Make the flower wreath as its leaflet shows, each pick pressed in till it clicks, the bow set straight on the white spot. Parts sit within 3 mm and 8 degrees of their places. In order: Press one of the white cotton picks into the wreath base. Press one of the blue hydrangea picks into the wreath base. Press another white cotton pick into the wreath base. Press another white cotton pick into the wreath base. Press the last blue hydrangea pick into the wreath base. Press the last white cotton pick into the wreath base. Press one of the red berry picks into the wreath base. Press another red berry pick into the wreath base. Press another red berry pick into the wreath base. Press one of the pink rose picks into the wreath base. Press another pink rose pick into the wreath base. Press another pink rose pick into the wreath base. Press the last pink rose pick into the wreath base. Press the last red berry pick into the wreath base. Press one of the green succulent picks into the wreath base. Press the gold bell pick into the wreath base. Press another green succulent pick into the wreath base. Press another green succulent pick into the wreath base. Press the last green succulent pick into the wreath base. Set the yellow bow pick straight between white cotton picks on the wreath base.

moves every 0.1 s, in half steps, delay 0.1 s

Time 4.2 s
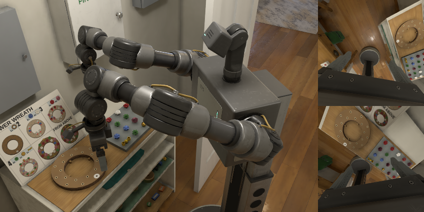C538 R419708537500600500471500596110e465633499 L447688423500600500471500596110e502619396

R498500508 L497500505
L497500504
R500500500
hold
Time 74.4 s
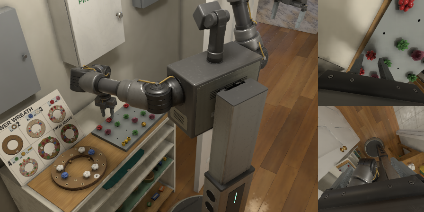C538 R631636563490599496561503420110e571585570 L420778583500600500596500471043e411680531

hold
L500520498
L500540498
L500544498
L500530502
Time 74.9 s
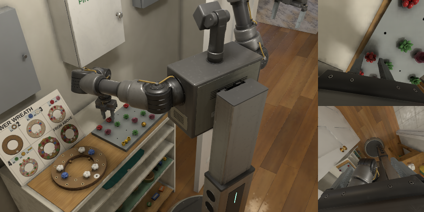C538 R631637563490599496560503420110e571585570 L421783583500600500596500471043e411683531

L500516500
hold
hold
L500498500500500500460
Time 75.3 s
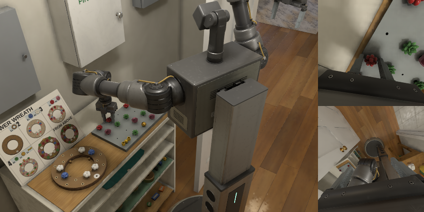C538 R631636563490599496561503420110e571585570 L421786583500600500596500471043e412686531

L500498500500500500460
L500500500500500500460
L500500500500500500467
L500498500
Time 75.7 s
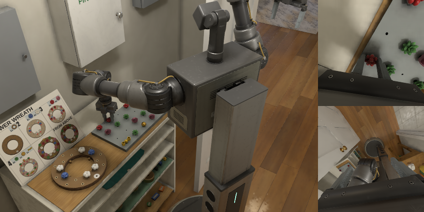C538 R631636563490599496561503420110e571585570 L421786583500600500596500471033e412686531

L500482500
L498462500
L492440490
L485428474e478450467
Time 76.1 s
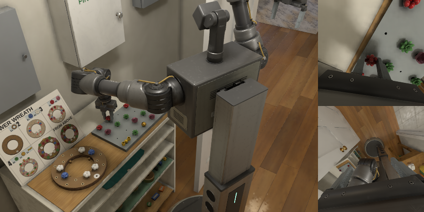C538 R631636564490599496561503420110e571585570 L420781583500600500596500471033e411684531

L470430449e469448444
L454446427e465458423
L443466412e464474409
L440482408e469484406
